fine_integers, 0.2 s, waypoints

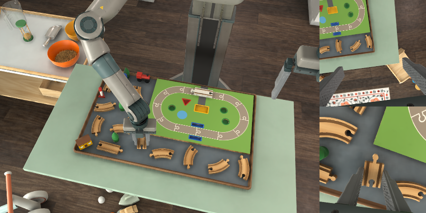R 633 -198 45, 0 0 -100, -19 98 0, 39. L 648 281 550, 0 0 -100, 0 100 0, 128. Base. Camera 1173 9 1203, -53 -12 -84, -22 98 -1
63296,-19804,4524,-2974,31235,-39,3873,64808,28104,54981,19,-31380,12,12800,0,0,0

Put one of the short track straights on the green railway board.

57286,-16960,6608,-6741,30707,-41,0,64772,28118,55002,20,-31383,10,12800,1,1,1
